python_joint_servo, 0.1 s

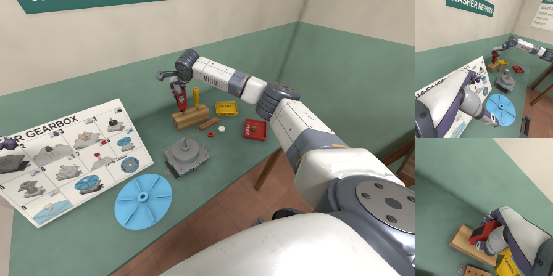R joints 77 33 -70 68 57 -65 31, 742 -215 174, 0 0 -100, 100 8 0, 36, tips 16 21 124, 21 72 125, 4 72 125, -13 71 122, -28 69 109. L joints 48 71 -28 99 127 -73 7, 478 279 328, -32 -66 -68, -87 49 -7, 96, tips 15 12 123, 21 -106 124, 4 -106 125, -13 -107 122, -28 -104 102. Torso joints 690. Base. Head -28 48. Camera 120 -37 600, 59 -31 -74, -47 -88 0
right.servo_j([1.348, 0.570, -1.223, 1.188, 0.994, -1.139, 0.535])
right.gripper.move(0.036)
right.move_thumb(0.016, 0.021, 0.124)
right.move_index(0.021, 0.072, 0.125)
right.move_middle(0.004, 0.072, 0.125)
right.move_ring(-0.013, 0.071, 0.122)
right.move_little(-0.028, 0.069, 0.109)
left.servo_j([0.830, 1.247, -0.492, 1.727, 2.215, -1.281, 0.117])
left.gripper.move(0.096)
left.move_thumb(0.015, 0.012, 0.123)
left.move_index(0.021, -0.106, 0.124)
left.move_middle(0.004, -0.106, 0.125)
left.move_ring(-0.013, -0.107, 0.122)
left.move_little(-0.028, -0.104, 0.102)
torso.move(0.690)
base.move(0.000, 0.000, 0.000)
head.move(-0.489, 0.840)

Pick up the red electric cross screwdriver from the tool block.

right.servo_j([1.378, 0.575, -1.250, 1.191, 1.018, -1.143, 0.542])
right.gripper.move(0.021)
right.move_thumb(0.018, 0.053, 0.113)
right.move_index(0.020, 0.052, 0.120)
right.move_middle(0.004, 0.062, 0.122)
right.move_ring(-0.013, 0.068, 0.121)
right.move_little(-0.027, 0.069, 0.109)
left.servo_j([0.832, 1.248, -0.491, 1.727, 2.216, -1.282, 0.119])
torso.move(0.689)
head.move(-0.487, 0.840)
